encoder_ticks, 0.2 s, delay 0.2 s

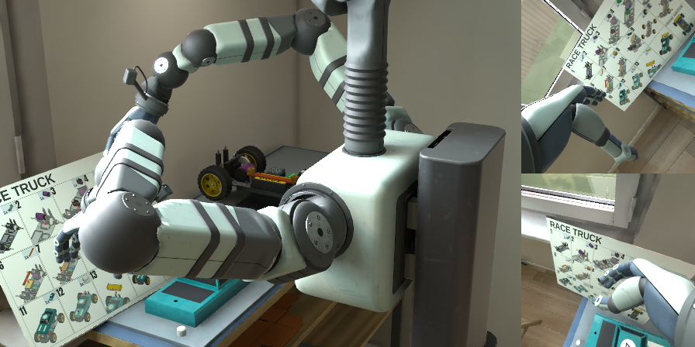R joints 136 18 61 90 40 -29 26, 522 41 292, -26 65 -72, 89 -12 -43, 24, tips 12 21 105, 20 58 106, 5 57 105, -8 34 56. L joints 151 68 59 138 73 -3 -31, 403 262 212, 0 0 -100, -98 17 0, 81, tips 13 16 99, 17 -95 101, 4 -96 102, -11 -96 99. Torso joints 677. Base. Camera -376 1097 772, 46 -82 -35, -87 -49 -1
3595,2251,2742,3070,2502,1719,2348,24,12,21,105,20,58,106,5,57,105,-8,34,56,3767,2826,2724,3618,2882,2019,1697,81,13,16,99,17,-95,101,4,-96,102,-11,-96,99,677,0,0,2048

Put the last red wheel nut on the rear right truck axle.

3596,2255,2742,3073,2501,1719,2347,24,12,20,105,19,59,106,5,57,104,-8,34,56,3767,2822,2725,3619,2881,2018,1701,81,13,16,99,18,-96,100,3,-97,101,-10,-96,99,677,0,-74,2048
